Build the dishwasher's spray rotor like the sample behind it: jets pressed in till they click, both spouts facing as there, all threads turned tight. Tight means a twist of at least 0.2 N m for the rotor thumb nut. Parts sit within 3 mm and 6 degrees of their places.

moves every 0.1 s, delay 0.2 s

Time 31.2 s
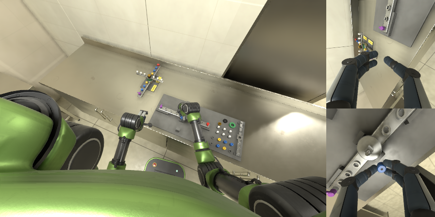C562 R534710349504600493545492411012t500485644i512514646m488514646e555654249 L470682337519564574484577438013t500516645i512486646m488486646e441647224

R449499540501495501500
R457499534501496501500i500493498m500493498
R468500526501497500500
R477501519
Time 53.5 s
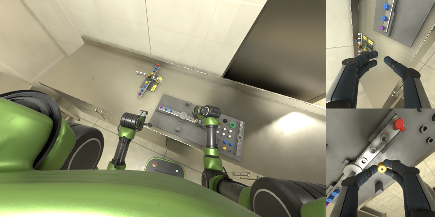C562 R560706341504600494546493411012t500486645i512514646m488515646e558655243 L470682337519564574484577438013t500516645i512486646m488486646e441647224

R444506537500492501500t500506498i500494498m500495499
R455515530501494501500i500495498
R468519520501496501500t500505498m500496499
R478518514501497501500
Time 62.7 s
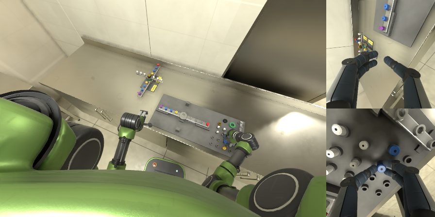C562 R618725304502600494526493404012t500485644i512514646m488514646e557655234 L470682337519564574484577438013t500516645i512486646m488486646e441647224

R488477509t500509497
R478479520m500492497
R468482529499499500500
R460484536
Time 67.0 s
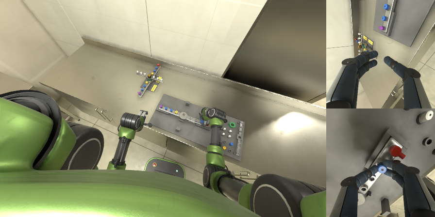C561 R578719342502600494529494404009t500487643i512513645m488513645e561654246 L470682337519564574484577438013t500516645i512486646m488486646e441647225

R500496498t500499500i500501500m500501500
Rt500498500i500502500m500502500
hold
hold
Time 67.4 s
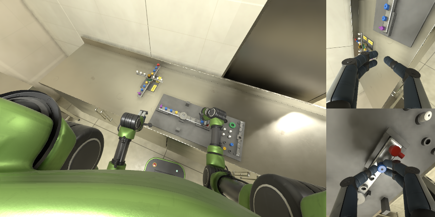C562 R578718341502600493529493404013t500485643i512515646m488515646e560654244 L470682337519564574484576438013t500516645i512486646m488486646e441647224

Ri500501499m500500499
hold
hold
Rt500501499
hold
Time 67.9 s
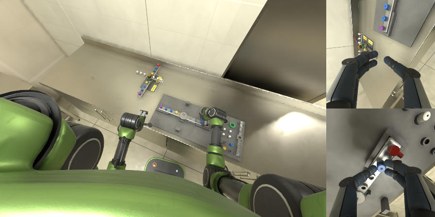C562 R578717341502600493529493404016t500483644i512516645m488516645e560654245 L470682337519564574484577438013t500516645i512486646m488486646e441647224

hold
hold
R503489496
R509481492
R521479481t500502499
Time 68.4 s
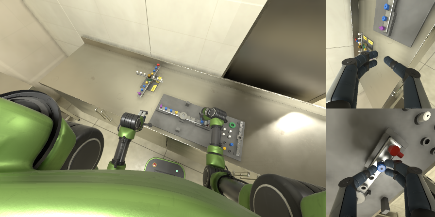C562 R578717341502600493529493404016t500483643i512517645m488516645e560654245 L470682337519564574484577438013t500516645i512486646m488486646e441647224

R534486471500501500500t500501501i500501501m500501501
R544493462500502500500t500498502i500502501m500503501
R549498459500502500500t500496502i500502501m500503501
R551503457500502500500t500496502i500502501
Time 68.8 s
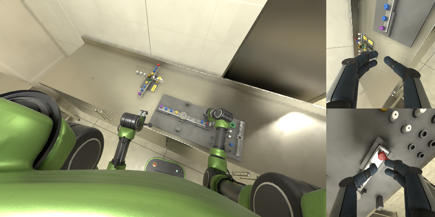C562 R585712335501600493528493404015t500484643i512517646m488517645e560655241 L470682337519564574484577438013t500516645i512486646m488486646e441647224

R551506457500502499500t500497501m500502501
R550508457499502499500t500498501
R550509457499502499500
R550509458499502500500
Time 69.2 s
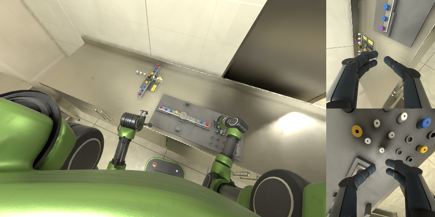C562 R600712323501600494526494404021t500480645i512519646m488519646e559655236 L470682337519564574484577438013t500516645i512486646m488486646e441647224

R549509459500502500500t500499500
R544507463500502499500
R538507467500502499500
R528508476
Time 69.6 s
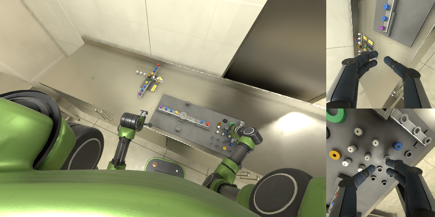C562 R617715309501600493524493403023t500479646i512519647m488520647e559655235 L470682337519564574484577438013t500516645i512486646m488486646e441647224

R519510483
R509508491
R504504496
hold
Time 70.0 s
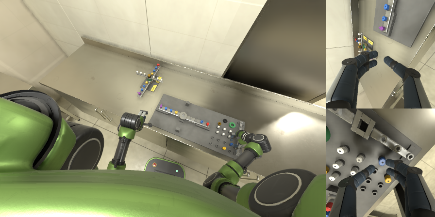C562 R628719300501600494522494403024t500479645i512519647m488520647e561655236 L470682337519564574484577438013t500516645i512486646m488486646e441647224

hold
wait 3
R499504499500501500500
R498509499
R498513499
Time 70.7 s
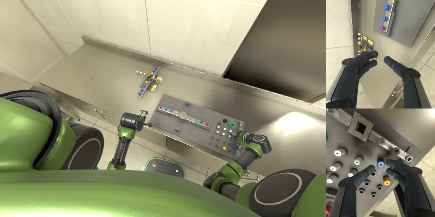C562 R629719299501600493522493403024t500479645i512519647m488520647e561655237 L470682337519564574484577438013t500516645i512486646m488486646e441647224

R499513500500501499500t500504500i500496500m500496500
R499511500t500505500i500495500m500495500
R500507500t500505500m500495500
R499504499t500502499i500498499m500498499
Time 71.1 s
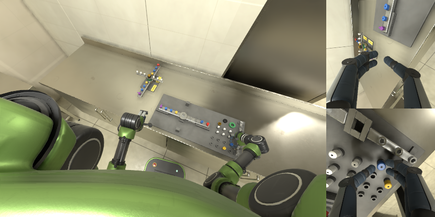C562 R628724299502600493521493403020t500481645i512518647m488518647e561655237 L470682337519564574484577438013t500516645i512486646m488486646e441647224

Rt500506498i500495498m500495498
Rt500509496i500493497m500493497
R500499499t500510497i500492498m500493498
R500492499t500509497m500493498
R499484500t500509497i500492498m500492498
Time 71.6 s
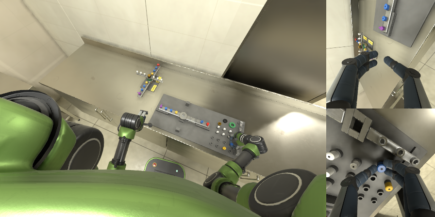C562 R628725299502600493521493402013t500485645i512514646m488515646e561655237 L470682337519564574484577438013t500516645i512486646m488486646e441647224

R494479504i500492497
R487478509t500508497i500493497m500493497
R475481518500499500500t500507498i500494498m500494498
R462484527t500506498i500495498m500495498
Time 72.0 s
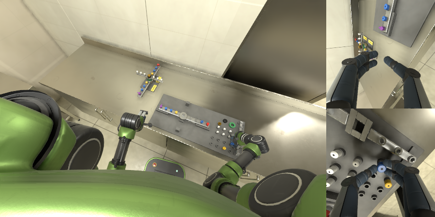C562 R628721299502600493521493402011t500485645i512514646m488514646e560655236 L470682337519564574484577438013t500516645i512486646m488486646e441647224

R450486536
R442485543500499501500t500506498
R436485547t500505498m500496499
R433485549500499501500i500496499
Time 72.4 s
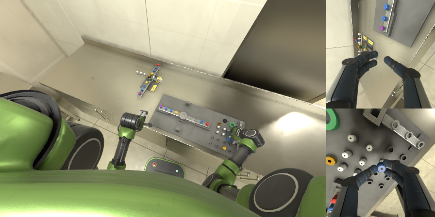C562 R618716307502600493521493403012t500485645i512514646m488514646e558655234 L470682337519564574484577438013t500516645i512486646m488486646e441647224

R432486549501499500500
R433489549501498500500
R437493547
R442497543
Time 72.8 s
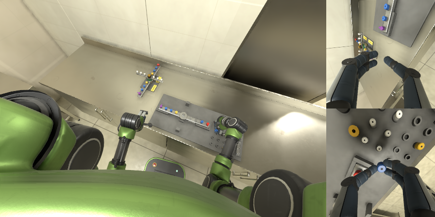C562 R596711323502600492523492403012t500485645i512514646m488515646e558655235 L470682337519564574484577438013t500516645i512486646m488486646e441647224

R449500537501499501500
R457501531
R467502524
R476503517
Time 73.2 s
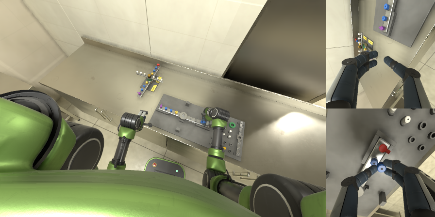C562 R577709338503600493524492403012t500485645i512514646m488515646e559655241 L470682337519564574484577438013t500516645i512486646m488486646e441647224

R486502510
hold
hold
R500500499
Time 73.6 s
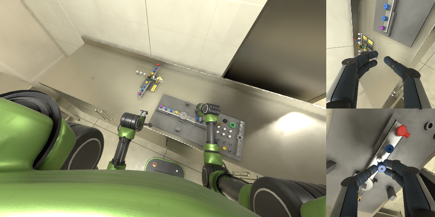C562 R567710345502600493525493403012t500485645i512514646m488515646e559654246 L470682337519564574484577438013t500516645i512486646m488486646e441647224

hold
hold
hold
hold
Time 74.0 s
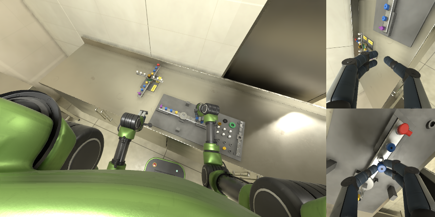C562 R567711346502600493525493403012t500485645i512514646m488515646e559654247 L470682337519564574484577438013t500516645i512486646m488486646e441647224

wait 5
R500503499499500499500
R501507499
R501510499498500499500
R501511499t500507498i500493498m500493498
R500510499t500514494i500487495m500487495
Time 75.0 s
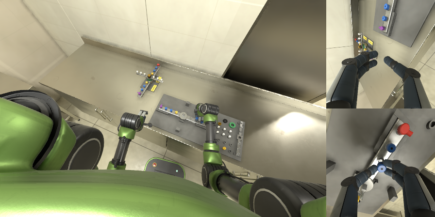C562 R567712346503600492525492403012t500485645i512514646m488515646e559654247 L470682337519564574484577438013t500516645i512486646m488486646e441647224

R500510499t500522489i500481492m500481492
R500510498
R500511498t500522489i500482492
R500512498m500481491
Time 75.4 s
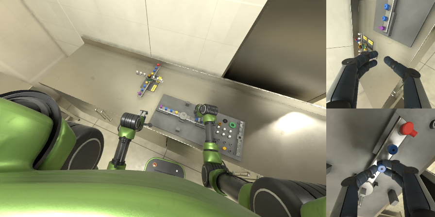C562 R567716346503600491525491404010t500486644i512513646m488513646e559654248 L470682337519564574484577438013t500516645i512486646m488486646e441647224

R500512499i500481491
R500513499
R500514499
Ri500482492m500482492
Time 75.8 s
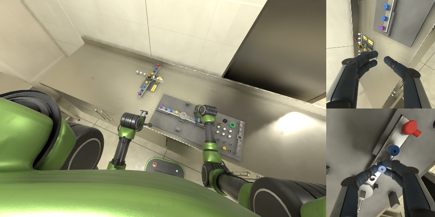C561 R568718346503600492525491403009t500487644i512513646m488513646e559654249 L470682337519564574484577438013t500516645i512486646m488486646e441647225

R500512498
R500505498
R500499497t500516493i500486495m500485495
R500497497t500505498i500495499m500495499
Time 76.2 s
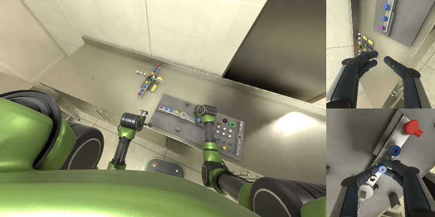C561 R568718347503600492525491403009t500488643i512513645m488514645e560654250 L470682337519564574484577438013t500516645i512486646m488486646e441647225

R500496498t500499500i500501500m500501500
R500496498t500498500i500502500m500502500
Ri500502500m500502500
hold
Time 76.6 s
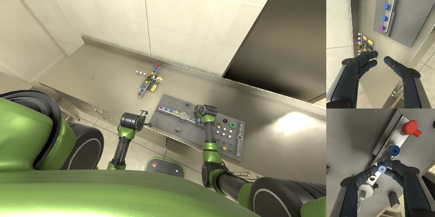C562 R567718345503600491525491404013t500485644i512515646m488516646e559654248 L470682337519564574484576438013t500516645i512486646m488486646e441647223

Rt500500499i500501499
hold
hold
hold
